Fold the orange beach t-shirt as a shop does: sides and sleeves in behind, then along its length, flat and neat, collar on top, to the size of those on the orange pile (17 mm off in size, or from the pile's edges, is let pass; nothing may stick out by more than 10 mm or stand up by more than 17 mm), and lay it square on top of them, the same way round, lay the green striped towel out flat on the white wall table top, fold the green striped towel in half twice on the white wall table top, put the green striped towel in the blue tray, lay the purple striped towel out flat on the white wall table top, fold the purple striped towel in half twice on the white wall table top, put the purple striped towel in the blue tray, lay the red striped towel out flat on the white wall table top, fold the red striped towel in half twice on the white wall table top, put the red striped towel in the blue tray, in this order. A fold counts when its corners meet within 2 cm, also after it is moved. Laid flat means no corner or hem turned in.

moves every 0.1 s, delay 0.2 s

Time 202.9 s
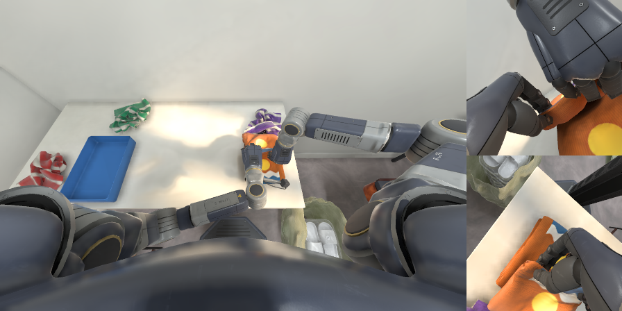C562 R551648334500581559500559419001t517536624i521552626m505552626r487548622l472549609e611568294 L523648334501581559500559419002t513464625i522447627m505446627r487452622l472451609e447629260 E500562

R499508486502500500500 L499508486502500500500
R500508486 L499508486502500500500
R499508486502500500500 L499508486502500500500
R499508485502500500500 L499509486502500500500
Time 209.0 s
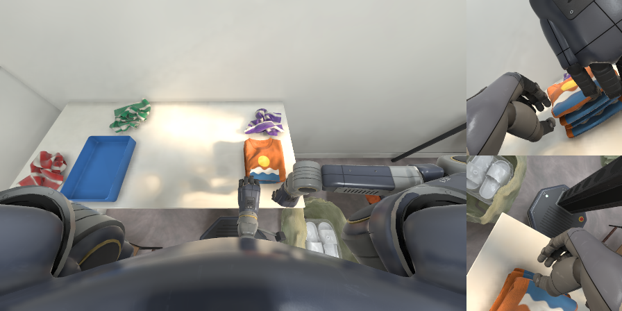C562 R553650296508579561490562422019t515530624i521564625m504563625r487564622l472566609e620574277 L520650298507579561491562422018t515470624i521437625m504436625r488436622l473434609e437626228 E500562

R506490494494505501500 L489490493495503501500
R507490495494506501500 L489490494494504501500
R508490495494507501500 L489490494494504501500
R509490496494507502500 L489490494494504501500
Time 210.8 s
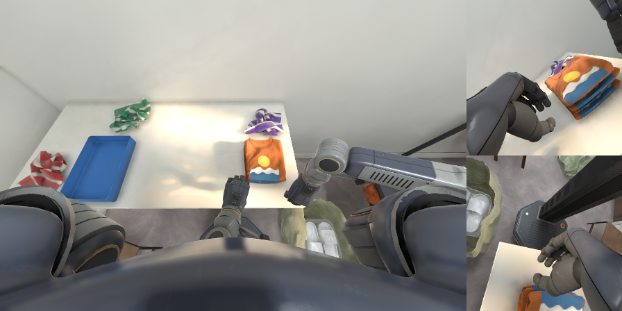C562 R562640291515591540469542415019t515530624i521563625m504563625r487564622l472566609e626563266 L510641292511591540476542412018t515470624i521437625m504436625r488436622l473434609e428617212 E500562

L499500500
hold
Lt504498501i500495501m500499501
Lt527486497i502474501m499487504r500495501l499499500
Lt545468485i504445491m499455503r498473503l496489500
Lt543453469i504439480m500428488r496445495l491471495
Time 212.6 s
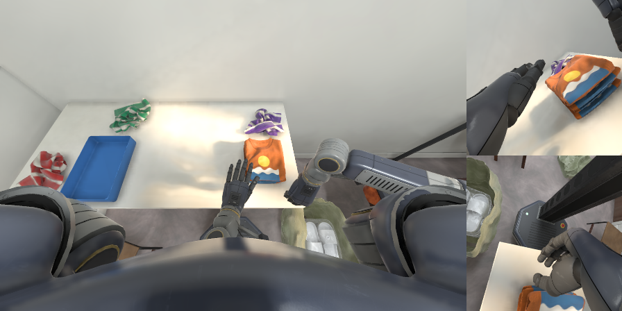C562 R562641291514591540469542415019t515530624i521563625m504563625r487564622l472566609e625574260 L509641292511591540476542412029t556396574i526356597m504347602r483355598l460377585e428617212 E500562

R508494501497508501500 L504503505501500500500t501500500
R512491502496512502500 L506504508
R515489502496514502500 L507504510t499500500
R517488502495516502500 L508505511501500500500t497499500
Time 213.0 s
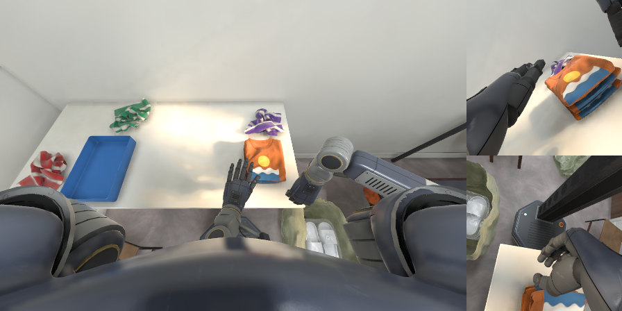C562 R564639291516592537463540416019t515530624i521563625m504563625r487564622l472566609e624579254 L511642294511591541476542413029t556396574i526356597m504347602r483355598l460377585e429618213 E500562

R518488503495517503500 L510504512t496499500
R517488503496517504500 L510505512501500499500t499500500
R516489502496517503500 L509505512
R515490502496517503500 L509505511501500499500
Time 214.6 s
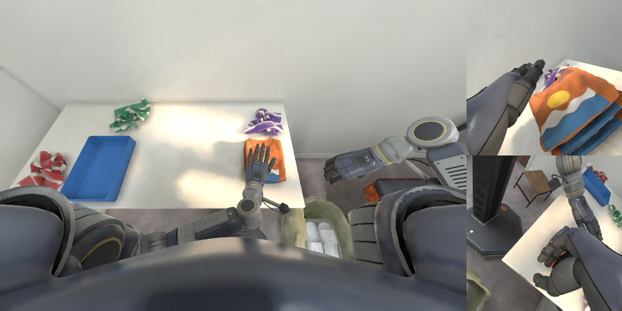C562 R589623296511599501401511488019t515530624i521563625m504563625r487564622l472566609e622576228 L530650316511589545478546414029t555396574i526356597m504347602r483355598l460377585e443629245 E500562

R506494503501515503500e478550501 L511503510
R506495503501517503500e469564508 L511504511501500500500
R507495502500518503500e471550509 L511505510
R506495501500518502500e476534508 L510504510
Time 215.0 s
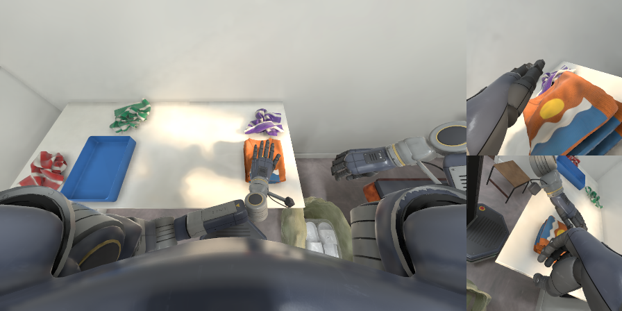C562 R593620297505600500401505512019t515530624i521563625m504563625r487564622l472566609e617587225 L535652321512588546478547415029t555396574i526356597m504347602r483355598l460377585e446629256 E500562

R505496501500517501500e479526507 L510504509
R505496502500517501500e482521507 L509504508501499499500
R505496502501518500500e484518506 L508504507
R504496502501518499500e485516505 L507505507
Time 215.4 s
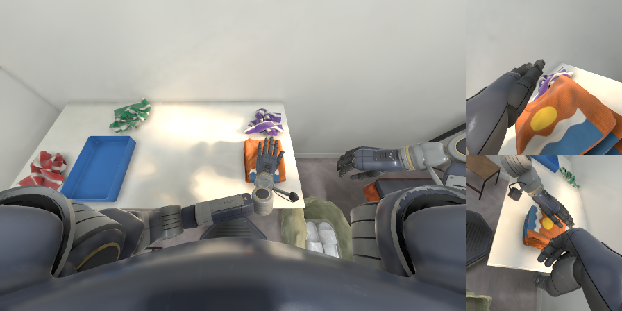C562 R596619298500600500408501539019t515530624i521563625m504563625r487564622l472566609e605605228 L540655326512588546478548415029t555396574i526356597m504347602r483355598l460377585e450628264 E500562

R503496503500517499500e487513505 L507505507
R503496503500517500500e488511505 L506505507
R504497503500518500500e488510505 L506505506
R504497502500518500500e488510504 L506505506501500500500
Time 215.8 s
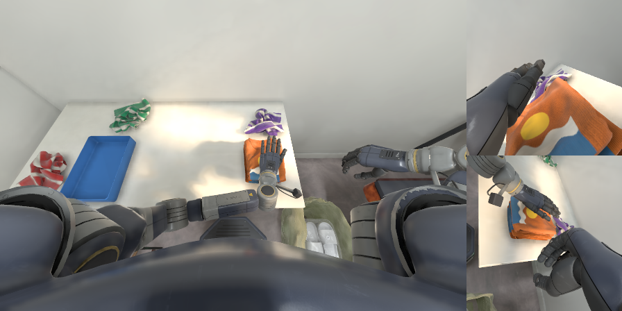C562 R598617299500600500422500562019t515530624i521563625m504563625r487564622l472566609e598612230 L544657329512587547479549415029t555396574i526356597m504347602r483355598l460377585e454626269 E500562

R503497502500518500500e488509504 L505506506
R502497502500518499500 L505506505
R502497503500518499500 L505506505
R502497503501517500500e488508506 L505506505
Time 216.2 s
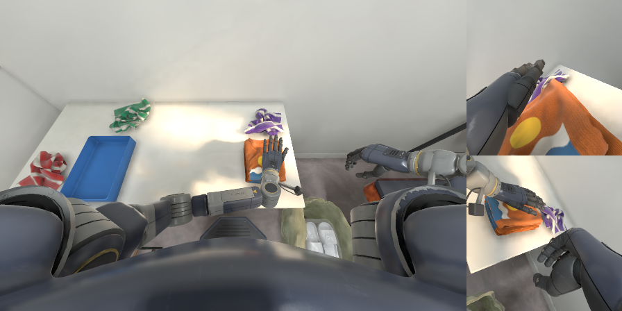C562 R600616301500600500442500581019t515530624i521563625m504563625r487564622l472566609e593616232 L547660332512587548479549415029t555396574i526356597m504347602r483355598l460377585e457625272 E500562

R502498503501517500500e486510511 L504506503
R501499503500516500500e486510512 L503505503501501500500
R500499502500514500500e487508512 L502504503
R499499501500511499500 L502504501
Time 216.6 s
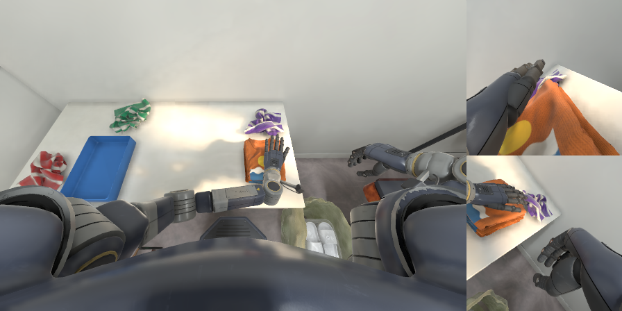C562 R602616303500600500465500594019t515530624i521563625m504563625r487564622l472566609e588620235 L549663335512587548479549415029t555396574i526356597m504347602r483355598l460377585e460624275 E500562

R499499500500507499500e493504506 L501503500
R499499499500503500500
hold
hold
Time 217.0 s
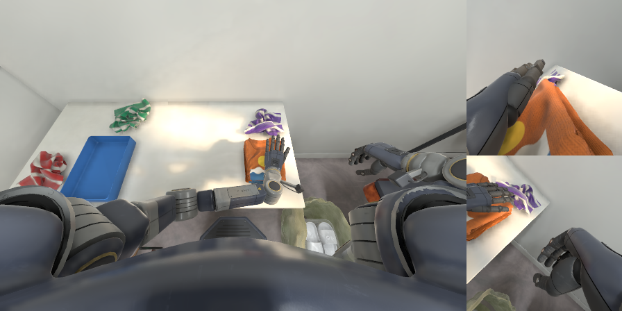C562 R602616304500600500482500598019t515530624i521563625m504563625r487564622l472566609e583623238 L550665336512587548479550416029t555396574i526356597m504347602r483355598l460377585e461623276 E500562

R499499499
L499499499
L499498499
hold
hold
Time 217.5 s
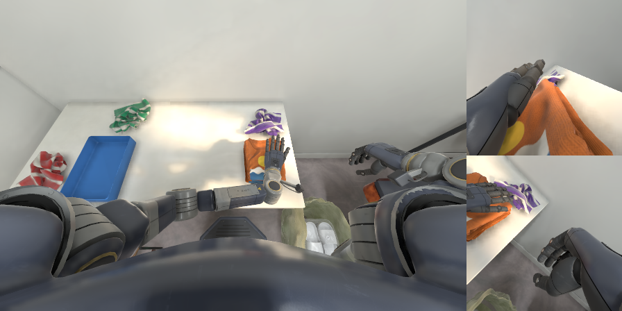C562 R602616304500600500483500598019t515530624i521563625m504563625r487564622l472566609e583623239 L551665336512587548479550416029t555396574i526356597m504347602r483355598l460377585e461623276 E500562

L499501499
L499503499
L499505499
L499507499
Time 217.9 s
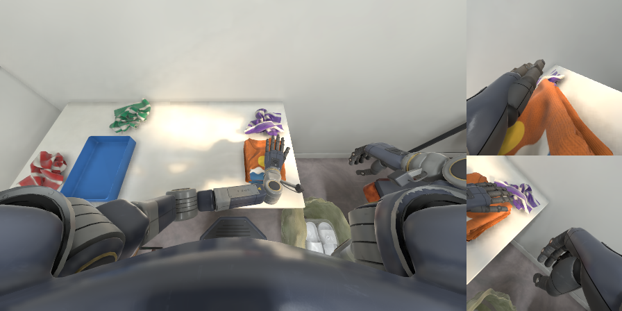C562 R602616304500600500482500598019t515530624i521563625m504563625r487564622l472566609e583623239 L550665336512587548479550416029t555396574i526356597m504347602r483355598l460377585e461623276 E500562

L499508499
L499509499
L499509499
L500509499
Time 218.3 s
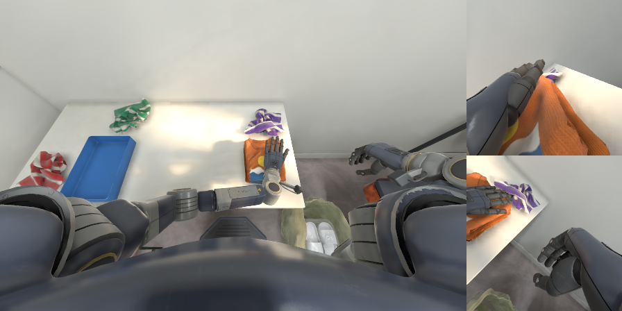C562 R602616304500600500482500598019t515530624i521563625m504563625r487564622l472566609e583623239 L550668336512587548479550416029t555396574i526356597m504347602r483355598l460377585e461623276 E500562

L500508499
L499507499
L499506499
L499504499
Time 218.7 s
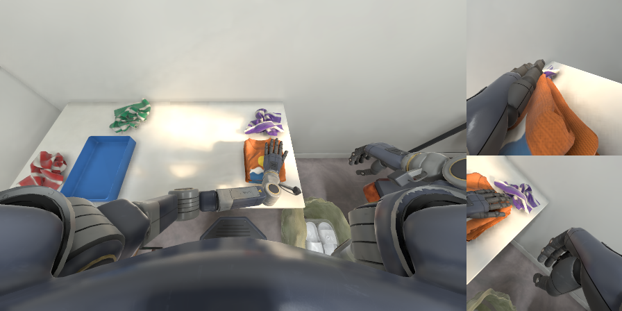C562 R602616304500600500482500598019t515530624i521563625m504563625r487564622l472566609e583623239 L551672336512587548479550416029t555396574i526356597m504347602r483355598l460377585e462623276 E500562

hold
hold
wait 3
L499495499
L499490499
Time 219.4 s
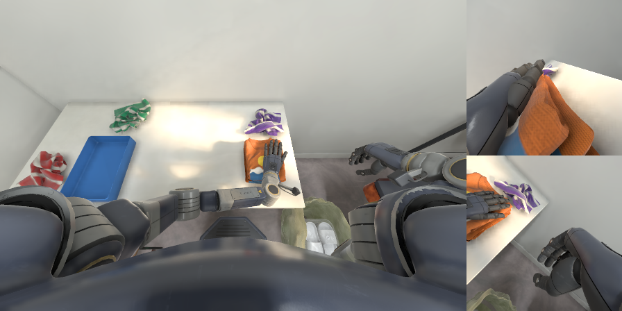C562 R602616304500600500482500598019t515530624i521563625m504563625r487564622l472566609e583623239 L551674336512587548479550416029t555396574i526356597m504347602r483355598l460377585e463623276 E500562

L499485500
L499481500
L499482499e497499503
L499486499e497499503
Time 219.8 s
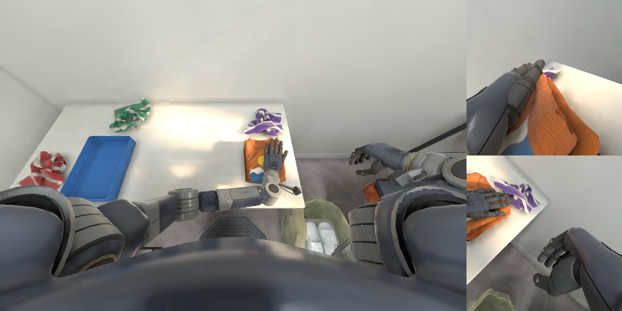C562 R602616304500600500482500598019t515530624i521563625m504563625r487564622l472566609e583623239 L551670336512587548479550416029t555396574i526356597m504347602r483355598l460377585e462623275 E500562

L497491500e498500501
L495496499500499500500
L492498499
L487498499500499499500
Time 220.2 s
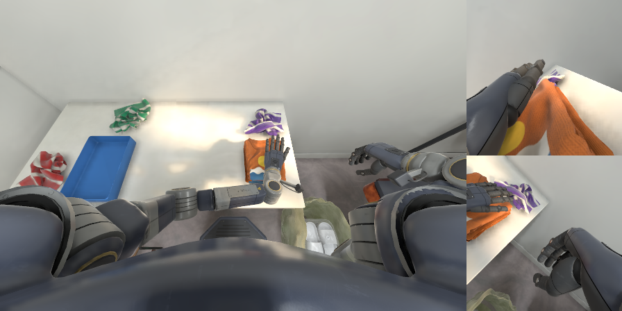C562 R602616304500600500482500598019t515530624i521563625m504563625r487564622l472566609e583623239 L550665336512587548479550416029t555396574i526356597m504347602r483355598l460377585e460623276 E500562

L483498499500499499500
L480499500500498500500
L477499500500498500500
L475499500501498500500
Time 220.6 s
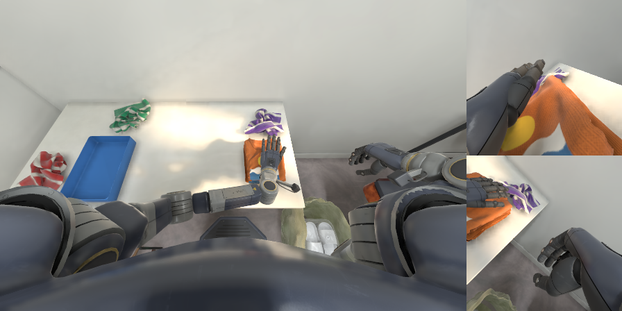C562 R602616304500600500482500598019t515530624i521563625m504563625r487564622l472566609e583623239 L545664336512587548480550416029t555396574i526356597m504347602r483355598l460377585e456625273 E500562

L474499499501497500500
L475500499500497500500
L480500500
L485499500500499500500
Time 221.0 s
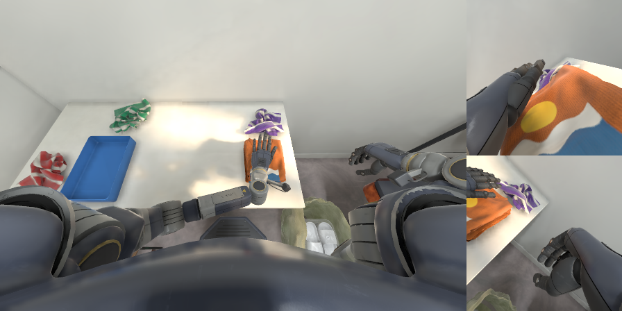C562 R602616304500600500482500598019t515530624i521563625m504563625r487564622l472566609e583623239 L535664336510586549483550415029t555396574i526356597m504347602r483355598l460377585e449628265 E500562

L492499500
hold
hold
hold
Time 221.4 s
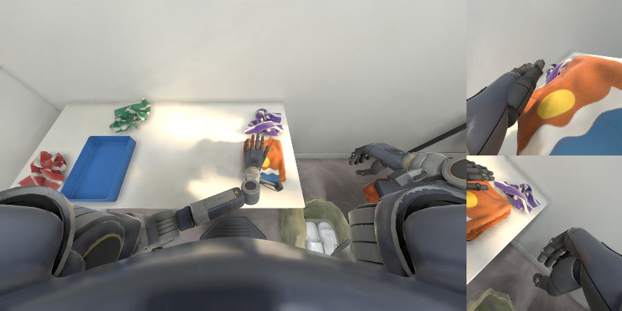C562 R602616304500600500482500598019t515530624i521563625m504563625r487564622l472566609e583623239 L529664336509587549485550415029t555396574i526356597m504347602r483355598l460377585e446629258 E500562

L499501499
L499503499
L499505499
L499506499
L499508499
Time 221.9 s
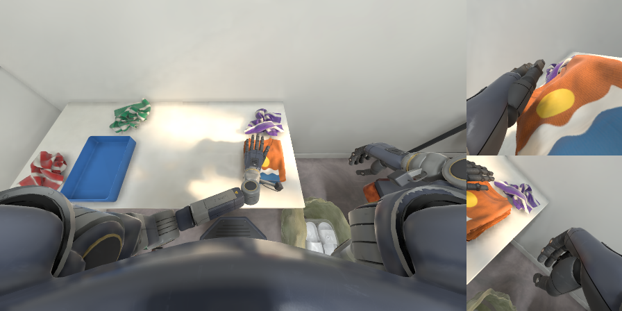C562 R602616304500600500482500598019t515530624i521563625m504563625r487564622l472566609e583623239 L529664336509587549485550415029t555396574i526356597m504347602r483355598l460377585e446629258 E500562

L499508499
L499508499
L499508499
L499509499
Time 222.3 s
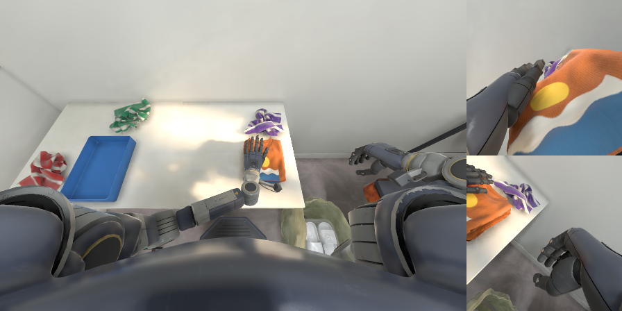C562 R602616304500600500482500598019t515530624i521563625m504563625r487564622l472566609e583623239 L528668336509587549485550415029t555396574i526356597m504347602r483355598l460377585e447629259 E500562

L500509499
L500509499
L499508499
L499508499
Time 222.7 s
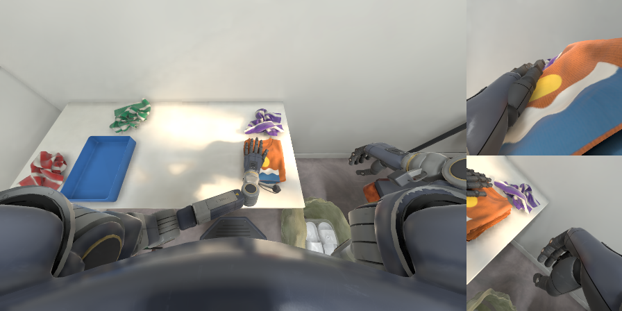C562 R602616304500600500482500598019t515530624i521563625m504563625r487564622l472566609e583623239 L529672336509587549485550415029t555396574i526356597m504347602r483355598l460377585e447629260 E500562

L499507499
L499505499
L499503499
L499502499
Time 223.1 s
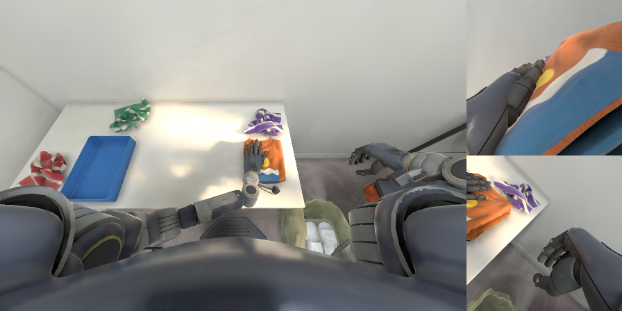C562 R602616304500600500482500598019t515530624i521563625m504563625r487564622l472566609e583623239 L529676336509587549485550415029t555396574i526356597m504347602r483355598l460377585e447629260 E500562

hold
hold
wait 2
L499496499
L499492499t500501501
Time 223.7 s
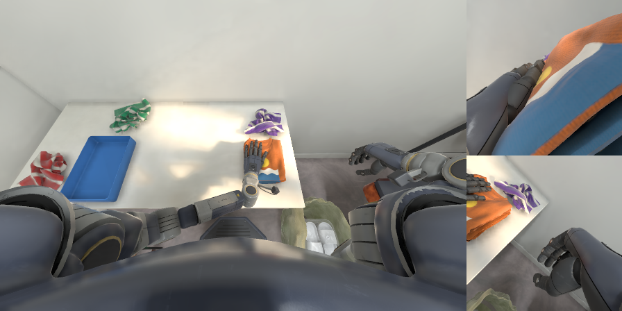C562 R602616304500600500482500598019t515530624i521563625m504563625r487564622l472566609e583623239 L529677336509587549485550415029t555396574i526356597m504347602r483355598l460377585e448629261 E500562

L499487499
L499484499
L499481500t501500500
L499480500
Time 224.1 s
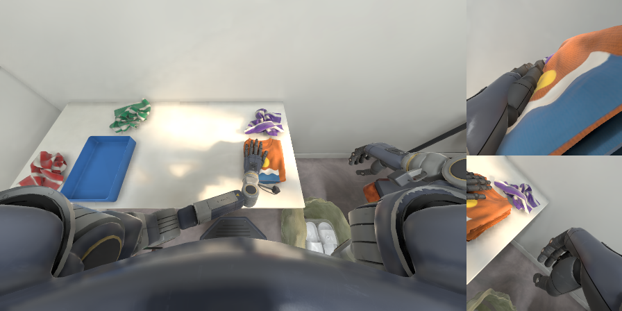C562 R602616304500600500482500598019t515530624i521563625m504563625r487564622l472566609e583623239 L529674336509587549485550415030t555396575i526356597m504347602r483355598l460377585e447629260 E500562

L499482499t500499499
L499484499
L497485497t500500499
L495486495t501501500
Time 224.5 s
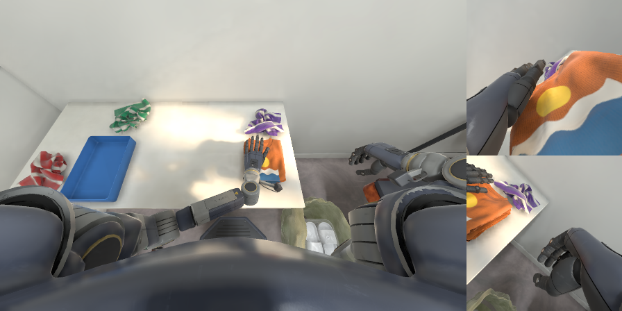C562 R602616304500600500482500598019t515530624i521563625m504563625r487564622l472566609e583623239 L529666336509587549485550415030t556396575i526356597m504347602r483355598l460377585e447629258 E500562

L493486493499500500500t500500501
L491487491
L489488488499501501500
L487489486498501501500
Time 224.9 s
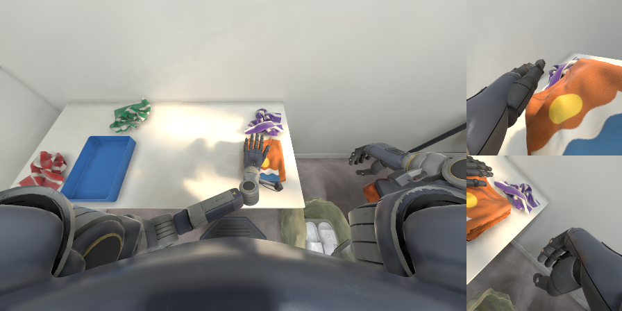C562 R602616304500600500482500598019t515530624i521563625m504563625r487564622l472566609e583623239 L527660335509587548485549414030t556397574i526356597m504347602r483355598l460377585e446629255 E500562

L486489485498501500500
L485490484498501500500
L485492484498501501500
L485494485
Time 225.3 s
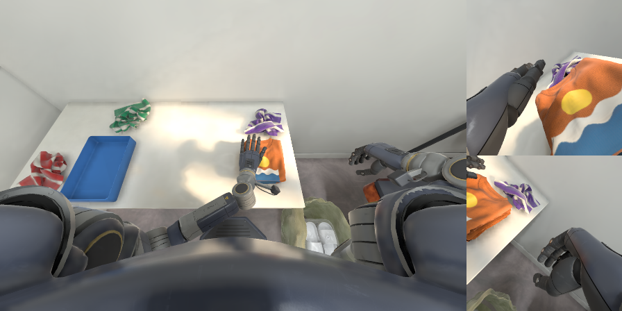C562 R602616304500600500482500598019t515530624i521563625m504563625r487564622l472566609e583623239 L522655329509588546483547413030t556396575i526356597m504347602r483355598l460377585e444629244 E500562

L488496488499501500500e500495472
L491497491
L495498494
hold
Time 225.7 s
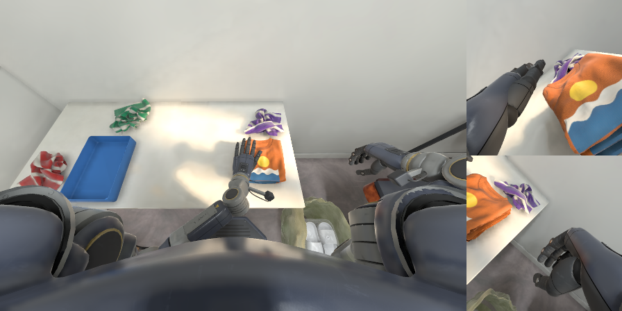C562 R602616304500600500482500598019t515530624i521563625m504563625r487564622l472566609e583623239 L516652323509590544482545412030t556396575i526356597m504347602r483355598l460377585e443627231 E500562

hold
hold
hold
hold
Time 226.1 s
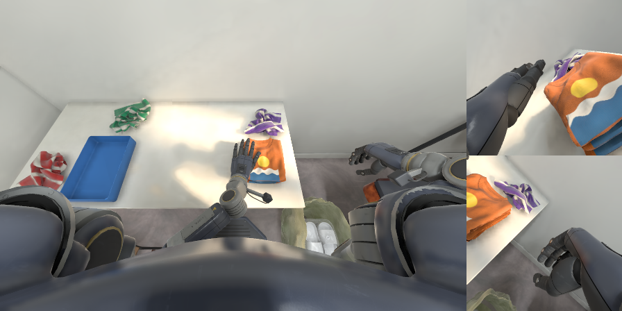C562 R602616304500600500482500598019t515530624i521563625m504563625r487564622l472566609e583623239 L515652322509590543482544412030t556396575i526356597m504347602r483355598l460377585e443627228 E500562

L500500499
hold
hold
L499500499
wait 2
L502501499
L505502500
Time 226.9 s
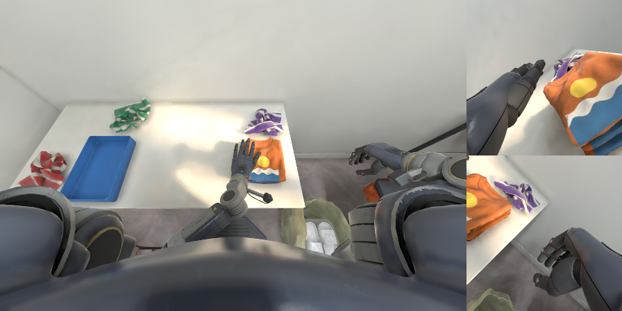C562 R602616304500600500482500598019t515530624i521563625m504563625r487564622l472566609e583623239 L515652322509590543482544412030t556396575i526356597m504347602r483355598l460377585e443627228 E500562

L507503501501501500500
L509505501
L512505501501501500500
L513506501501501499500
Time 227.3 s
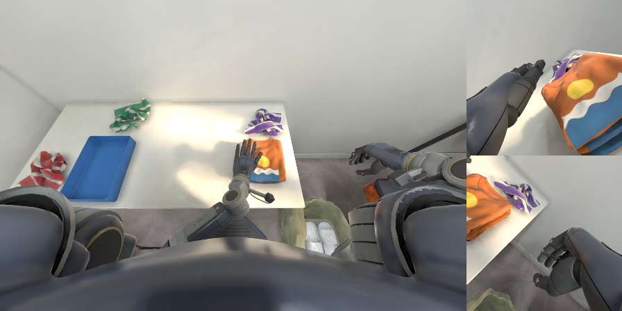C562 R602616304500600500482500598019t515530624i521563625m504563625r487564622l472566609e583623239 L517653322509589544481545413030t556396575i526356597m504347602r483355598l460377585e443627231 E500562

L514506501502501499500
L514506502
L514506503
L514506503501500500500
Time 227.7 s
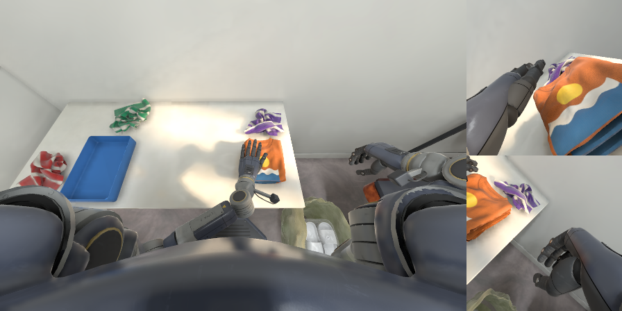C562 R602616304500600500482500598019t515530624i521563625m504563625r487564622l472566609e583623239 L524656323511589545480547414030t556396575i526356597m504347602r483355598l460377585e443629239 E500562

L513506502501501499500
L513505502501501499500
L514505502
L514505503501500500500
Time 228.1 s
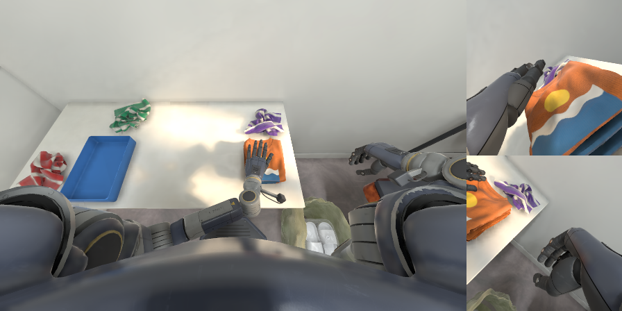C562 R602616304500600500482500598019t515530624i521563625m504563625r487564622l472566609e583623239 L530659325511588547480548415030t556396575i526356597m504347602r483355598l460377585e444629250 E500562

L513506503501501500500
L513506503
L513505503
L513505503501500499500
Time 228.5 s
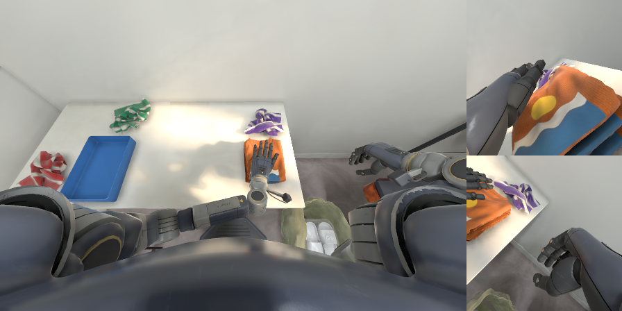C562 R602616304500600500482500598019t515530624i521563625m504563625r487564622l472566609e583623239 L536661326512587548479549415030t556396575i526356597m504347602r483355598l460377585e447628261 E500562

L513505504
L514505504
L514505504
L514505504
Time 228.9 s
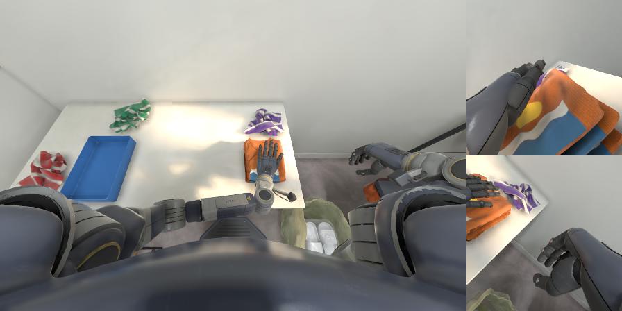C562 R602616304500600500482500598019t515530624i521563625m504563625r487564622l472566609e583623239 L543664328512587548480550416030t556396575i526356597m504347602r483355598l460377585e452626269 E500562

L514505505
L515505505
L512505504
L507506503
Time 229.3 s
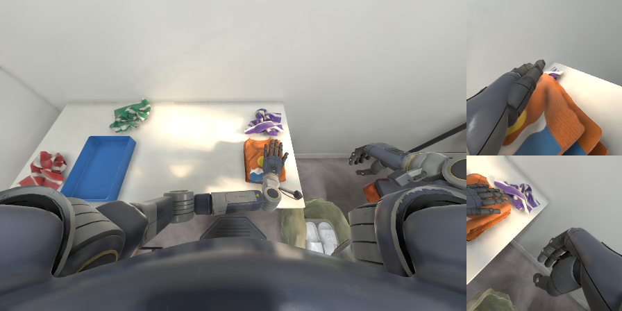C562 R602616304500600500482500598019t515530624i521563625m504563625r487564622l472566609e583623239 L549667331512587548480550416030t556396575i526356597m504347602r483355598l460377585e459624275 E500562

L502509501
L500512499
L499514499
L499514499
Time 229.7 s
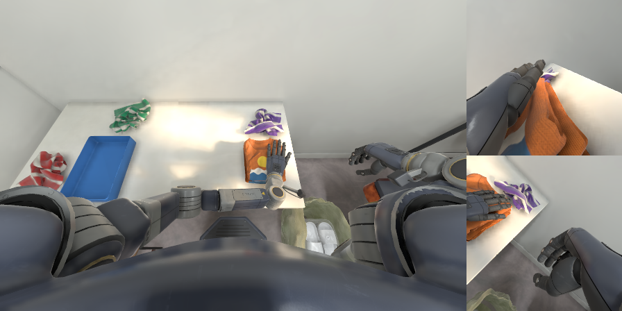C562 R602616304500600500482500598019t515530624i521563625m504563625r487564622l472566609e583623239 L553670332512587548480550416030t556396575i526356597m504347602r483355598l460377585e464622277 E500562

L499511499
L499508499
L499505499
hold
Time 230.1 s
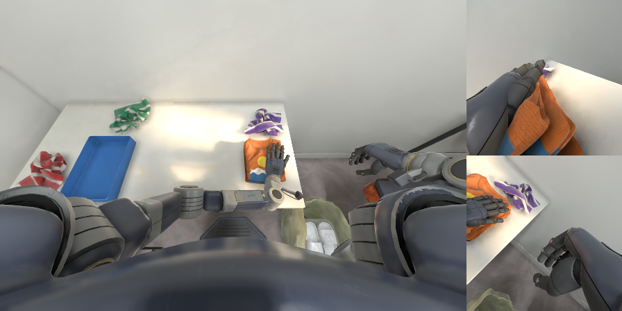C562 R602616304500600500482500598019t515530624i521563625m504563625r487564622l472566609e583623239 L553676332512587549479550416030t556396575i526356597m504347602r483355598l460377585e466621277 E500562

Lt500500499
hold
L499499499
L499496499
L499493499
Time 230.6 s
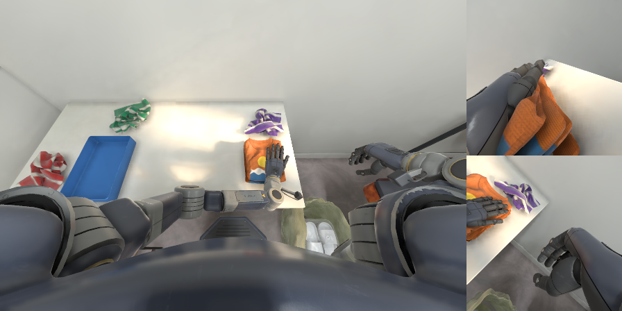C562 R602616304500600500482500598019t515530624i521563625m504563625r487564622l472566609e583623239 L553677332512587548480550416029t555396574i526356597m504347602r483355598l460377585e466621277 E500562

L499488499
L499484500
L499485500t500500501
L499489499
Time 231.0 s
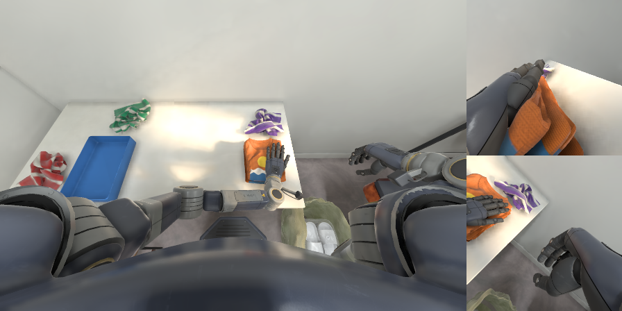C562 R602616304500600500482500598019t515530624i521563625m504563625r487564622l472566609e583623239 L553674332512587548479550416029t556396574i526356597m504347602r483355598l460377585e465622277 E500562

L499493496500501500500
L498496492500502500500
L497498486501503500500
L496499481501503500500
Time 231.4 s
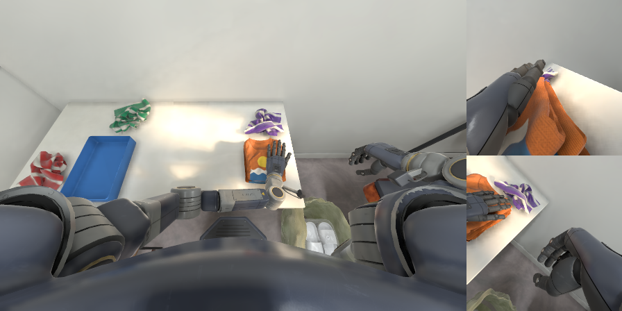C562 R602616304500600500482500598019t515530624i521563625m504563625r487564622l472566609e583623239 L553670332512587548479550416030t556396575i526356597m504347602r483355598l460377585e464622277 E500562

L495499478500503500500e490505494
L495499476500504500500
L495499477500505500500
L496499477500505500500
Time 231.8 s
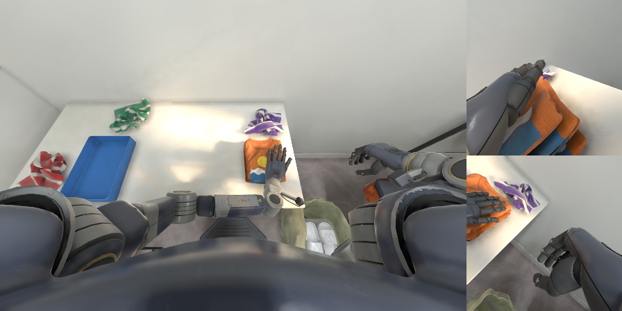C562 R602615304500600500482500598019t515530624i521563625m504563625r487564622l472566609e583623239 L552669324515587548475550417029t556396575i526356597m504347602r483355598l460377585e460624274 E500562

L496499479500504500500
L496499482500503500500
L497500488500502500500
L498501493
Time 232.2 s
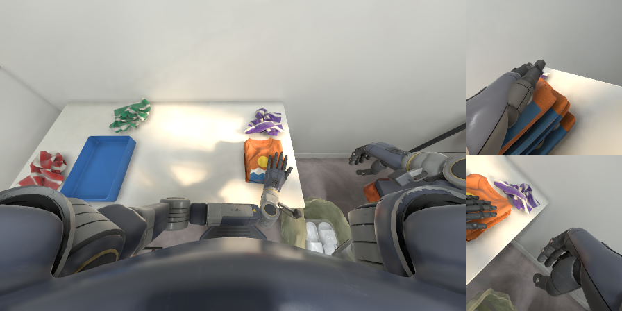C562 R602615304500600500482500598019t515530624i521563625m504563625r487564622l472566609e583623239 L550669315518587547469550419029t556396575i526356597m504347602r483355598l460377585e454626269 E500562

L499505496
L499510498
L499513499
L499515499
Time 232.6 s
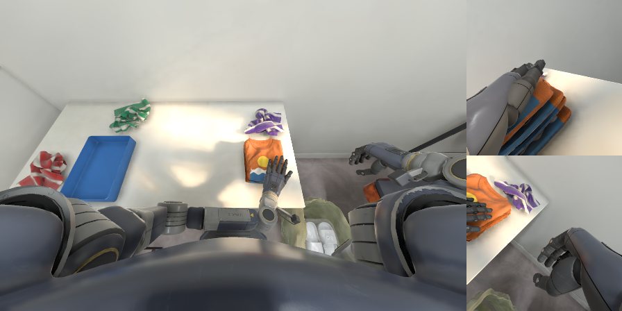C562 R602615304500600500482500598019t515530624i521563625m504563625r487564622l472566609e583623239 L550670311519587546468550420029t556396575i526356597m504347602r483355598l460377585e453627267 E500562

L499513499
L499509500
L499504500
L499501499
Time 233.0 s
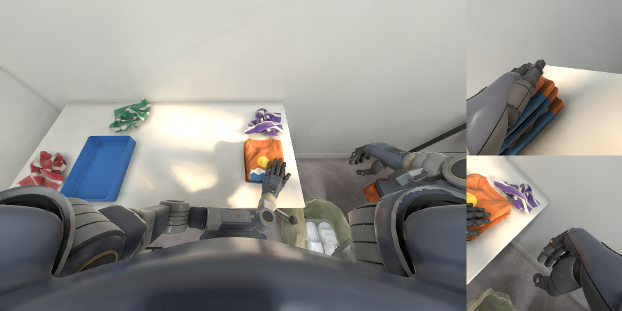C562 R602615304500600500482500598019t515530624i521563625m504563625r487564622l472566609e583623239 L550676311519587546468550420030t556396575i526356597m504347602r483355598l460377585e454627267 E500562

L499500499
Lm500500501
hold
hold
